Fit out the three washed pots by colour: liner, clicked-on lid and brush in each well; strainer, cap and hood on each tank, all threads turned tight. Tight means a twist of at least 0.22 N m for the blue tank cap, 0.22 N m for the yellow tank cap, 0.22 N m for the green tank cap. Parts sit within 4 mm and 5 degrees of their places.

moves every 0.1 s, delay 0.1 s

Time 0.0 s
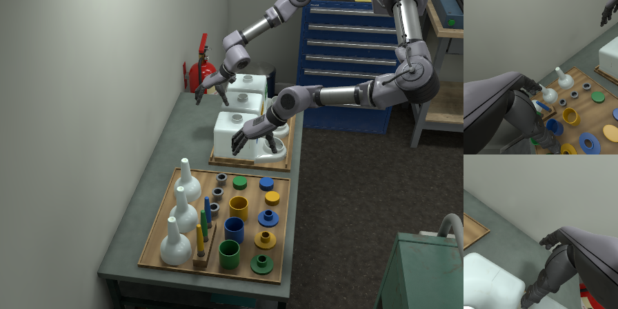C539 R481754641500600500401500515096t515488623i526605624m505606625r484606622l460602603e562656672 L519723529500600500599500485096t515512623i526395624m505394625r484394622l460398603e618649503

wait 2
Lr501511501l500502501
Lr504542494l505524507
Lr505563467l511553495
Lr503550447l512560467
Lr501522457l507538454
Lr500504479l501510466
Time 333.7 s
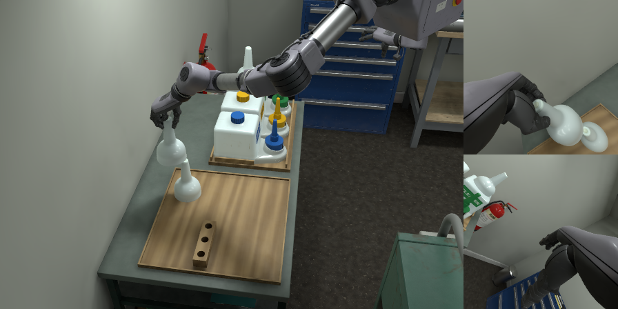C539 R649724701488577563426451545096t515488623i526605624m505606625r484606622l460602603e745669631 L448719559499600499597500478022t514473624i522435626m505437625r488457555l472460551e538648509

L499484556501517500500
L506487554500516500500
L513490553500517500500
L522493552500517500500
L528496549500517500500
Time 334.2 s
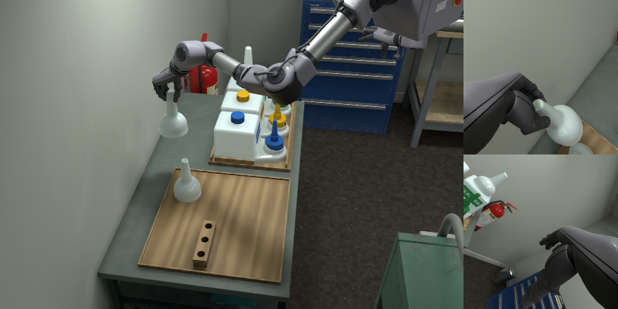C539 R649724701488577563426451545096t515488623i526605624m505606625r484606622l460602603e745669631 L450711587500600500587500450022t514473624i522435626m505437625r488457555l472460551e537665526

L533498546500517500500
L536500544500517500500
L538502542500516500500
L539502543500516500500
L537502543500516500500
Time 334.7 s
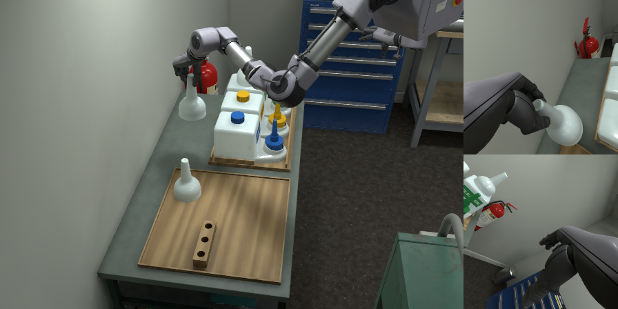C539 R649724701488577563426451545096t515488623i526605624m505606625r484606622l460602603e745669631 L466710611499600500568501427022t514473624i522435626m505437625r488457555l472460551e542677539

L536503543500517500500
L536503545500517500500
L535502545500515499500
L533502544500512499500
L531502541500509500500
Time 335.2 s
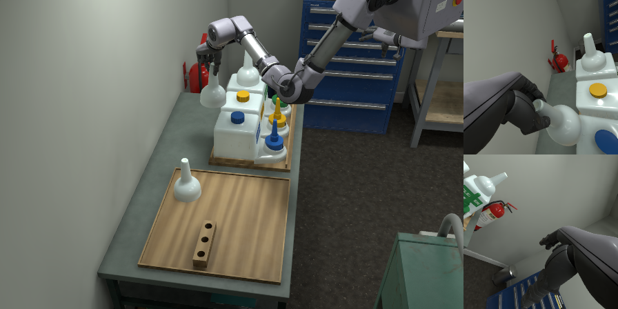C539 R649724701488577563426451545096t515488623i526605624m505606625r484606622l460602603e745669631 L485712633499600500544501410022t514473624i522435626m505437625r488457555l472460551e551688559

L525502533500505500500
L517501524
L508500512500501499500
hold
L500500500500500500500
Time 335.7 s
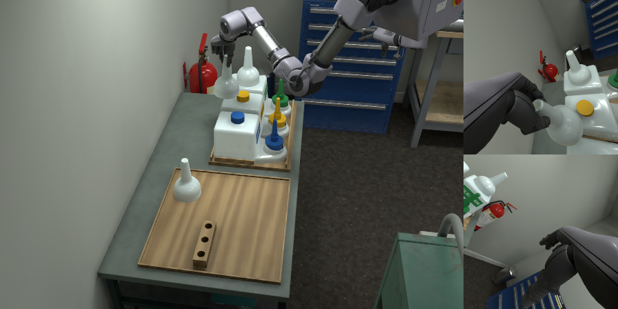C539 R649724701488577563426451545096t515488623i526605624m505606625r484606622l460602603e745669631 L496712649499600500536500407022t514473624i522435626m505437625r488457555l472460551e561692576

hold
hold
L507501505
L515503512
L526507521501500499500
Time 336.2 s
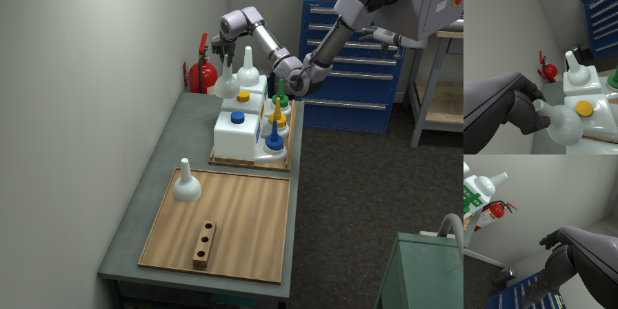C539 R649724701487577563426451545096t515488623i526605624m505606625r484606622l460602603e745669631 L497712649499600500536500407022t514473624i522435626m505437625r488457555l472460551e561692577

L531512526501500498500
L530520524501500498500
L523527518501500499500
L512529509
L504527504
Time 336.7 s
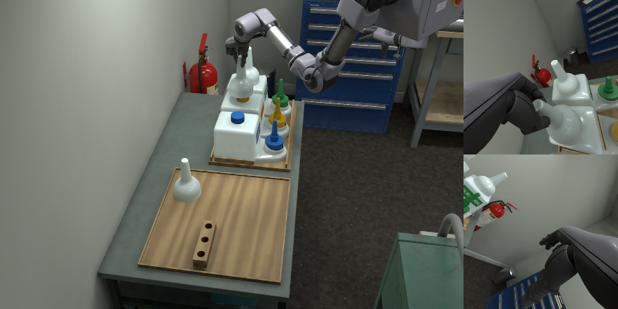C539 R649724701488577563426451545096t515488623i526605624m505606625r484606622l460602603e745669631 L510720660502600502536501407022t514473624i522435626m505437625r488457555l472460551e576695587

L500520500
L500513499
L500506500
L499502500
Lt503483495i499511496m500506498
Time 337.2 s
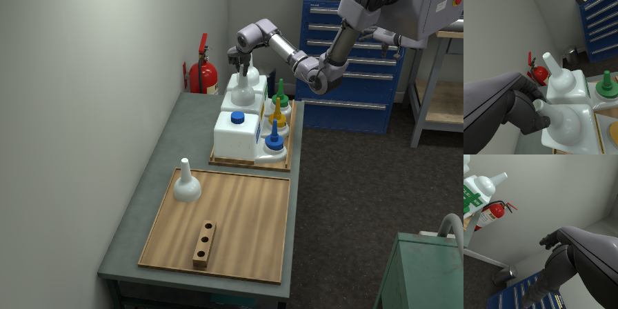C539 R649724701487577563426451545096t515488623i526605624m505606625r484606622l460602603e745669631 L511730661502600502536501407022t514473624i522435626m505437625r488457555l472460551e578696587

hold
Lt503487497i499509498m500504499
Lt501496499i500503499m500502499
Lt499500500i500500501m500500499
Lt499501500m500499500
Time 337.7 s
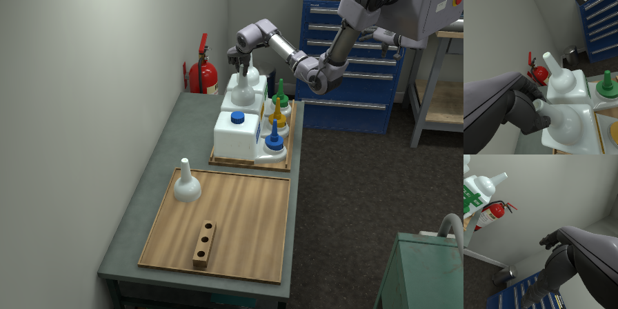C539 R649724701487577563426451545096t515488623i526605624m505606625r484606622l460602603e745669631 L511730661502600502536501407023t515473624i522434626m505437625r488457555l472460551e578696586

Li500499500m500499500
Lt500501500i500499499m500499500
Lt500503500i500497499m500497500
Lt500506500i501493500m500492500r500501503l500501502
Lt501505500i501494500r500502506l501502505
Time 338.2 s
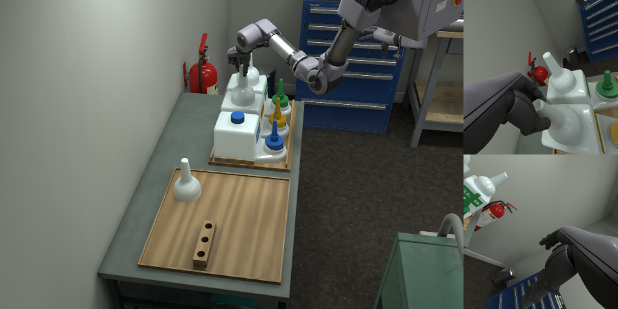C539 R649724701487577563426451545096t515488623i526605624m505606625r484606622l460602603e745669631 L511730661502600502536501407028t514476625i522432626m505435625r488457555l472460551e578696586

Lt501502500i500497500r500503507l501502506
Lm500498500r500502506l500501505
Lt500499500r500501505l500500504
Lr500500503
hold
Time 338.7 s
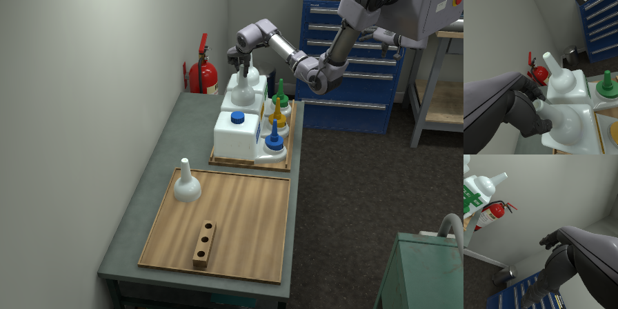C539 R649724701487577563426451545096t515488623i526605624m505606625r484606622l460602603e745669631 L511730661502600502536501407038t515480625i523427626m505427625r489460564l473462558e578696586

hold
L500490500t500502500i500498500m500497500
L500478500
L499467499m500498500
L497464496
L491470484500497499500
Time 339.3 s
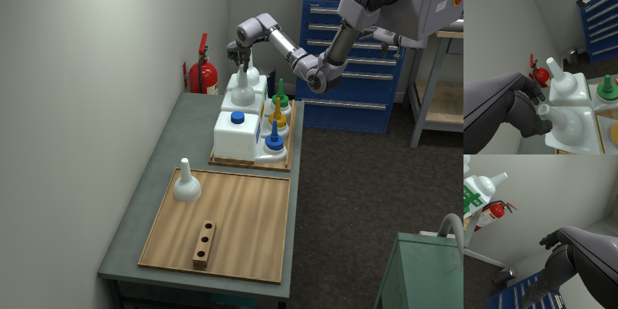C539 R649724701487577563426451545096t515488623i526605624m505606625r484606622l460602603e745669631 L511722661501600502536502407041t515481625i523425626m505425625r489460566l473462559e577695588

L484480471500494499500
L478495458500490500500
L475505452499487500500
L474512452499485500500
L473517452499484500500
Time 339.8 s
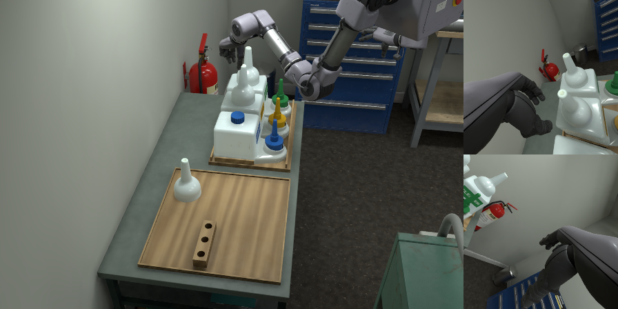C539 R649724701487577563426451545096t515488623i526605624m505606625r484606622l460602603e745668631 L503715645501600502548501412042t515481625i523425626m505425625r489460566l473462559e569696573

L474520453500483500500
L475523452500483500500
L474523453499484500500
L475523454499484500500
L475524455499484501500
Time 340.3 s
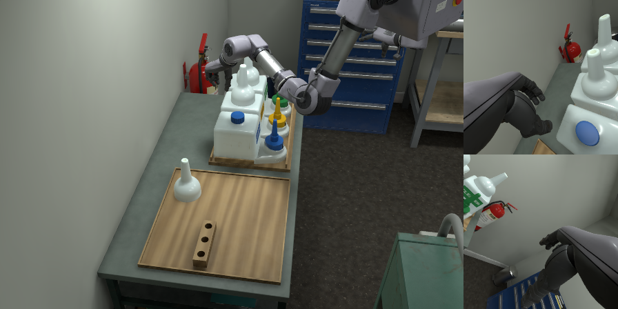C539 R649724701487577563426451545096t515488623i526605624m505606625r484606622l460602603e745668632 L489725621501600502571500430042t515481625i523425626m505425625r489460566l473462559e563692547

L476525454499484501500
L475525454499484501500
L474524454500484500500
L474524454500484500500
L475524453499483501500
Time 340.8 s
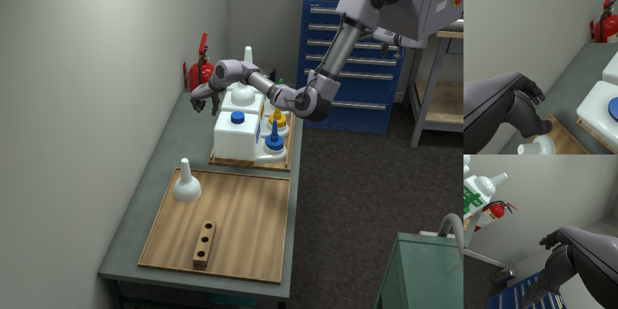C539 R649724701487577563426451545096t515488623i526605624m505606625r484606622l460602603e745668631 L477737598501600501588500452042t515481625i523425626m505425625r489460566l473462559e559685531

L476523455499484501500
L476524455499484501500
L475524456499486501500
L478523459499489501500
L482518467500493500500
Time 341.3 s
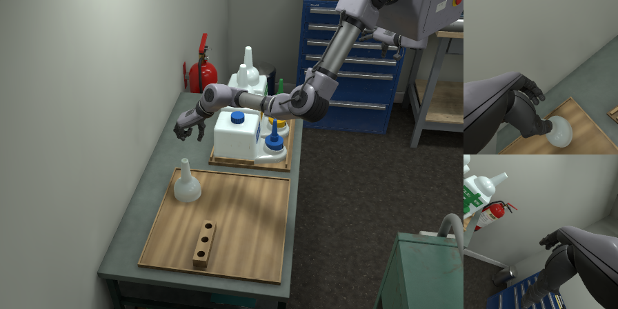C539 R649724701487577563426451545096t515488623i526605624m505606625r484606622l460602603e745669631 L464749574500600500598500479042t515481625i523425626m505425625r489460566l473462559e556681527

L487511477
L493506488
L499502496499500501500
L501501500
hold
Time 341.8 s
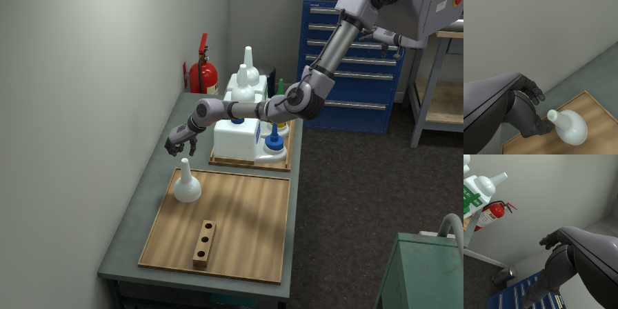C539 R649724701487577563426451545096t515488623i526605624m505606625r484606622l460602603e745669631 L458755563500600500599500485042t515481625i523425626m505425625r489460566l473462559e553680527

L500502501t500498500i500502500m500502500
L500509501t500496500i500503500
L500518501t501491499i500505499m500504499r500500499l500500499
L500527501t500498500i500501500m500501500r500500501l500501500
L500532500t500502500i500499500
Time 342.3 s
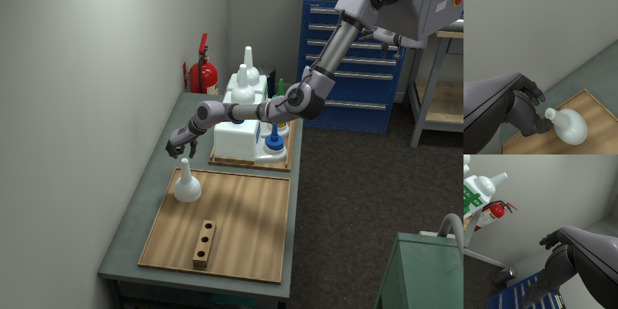C539 R649724701487577563426451545096t515488623i526605624m505606625r484606622l460602603e745669631 L458758563500600500599500485035t515477624i523428625m505427625r489460565l473462559e554682531

L500528500r500500501l500500501
L500520500500500500500
L500510501
hold
hold
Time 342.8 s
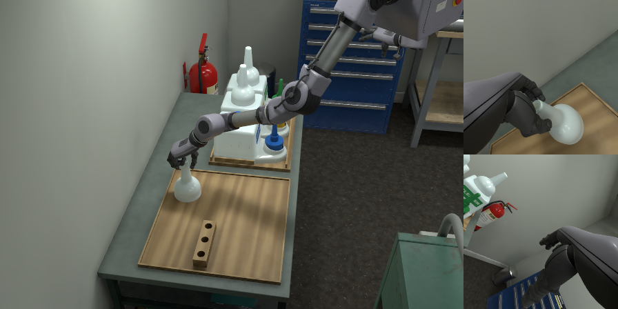C539 R649724701487577563426451545096t515488623i526605624m505606625r484606622l460602603e745669631 L458770564500600500599500485037t515479624i523427625m505427625r489460566l473462560e553686541

L500500499
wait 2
Lt500496500i500504500m500503500
Lt500494500i499505500m500505500
Li499505500m500505500
Lt500495500i499506500m500505500
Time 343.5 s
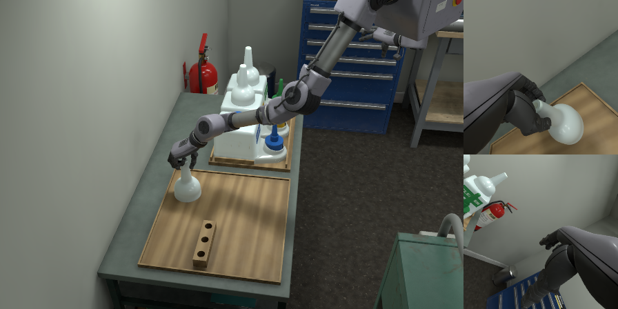C539 R649724701487577563426451545096t515488623i526605624m505606625r484606622l460602603e745669631 L458770563500600500599500485029t515475624i522431626m505431625r489460566l473462560e553686541

Lt500499500i499506500m500505500
Lt500501500i500501500m500505500
Lt501495499i500503499m500501499
Lt501487497i500505498m500502498r500499498l500500498
Lt501485496i500506498m500503498r500500497
